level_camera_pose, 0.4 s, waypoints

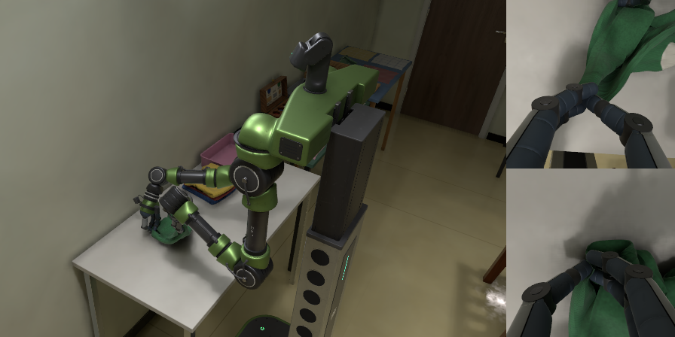R -324 1303 1464, 1 100 0, 48 0 88, 0, tips 0 -6 146, 12 4 148, -12 4 147. L -184 1166 1337, -8 98 21, 33 -17 93, 0, tips 0 -2 143, 12 0 147, -12 -12 145. Base. Camera 1328, 4 55 83, 100 -8 0
R419826616501600500548500588000t500500500i500500500m500500500 L454791584492598521533483593000t500500500i500500500m500500500 B500500500

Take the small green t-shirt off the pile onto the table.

R422821620497600501550501587000t500524486i500479489m500480489 L451790584491597521533483593000t500482489i500519490m500512495
